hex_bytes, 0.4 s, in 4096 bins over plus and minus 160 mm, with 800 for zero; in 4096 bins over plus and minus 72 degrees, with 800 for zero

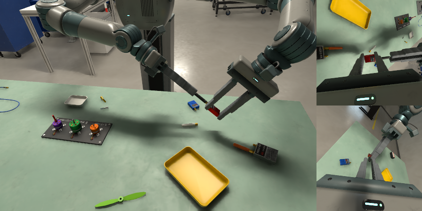R 88 360 499, 75 55 -37, -6 -50 -86, 18. L 155 400 446, -56 83 8, -75 -54 37, 39. Camera 481, -3 64 77, 100 5 0

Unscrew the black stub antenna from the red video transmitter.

7FD805873800800800DCC801800800800800800C61
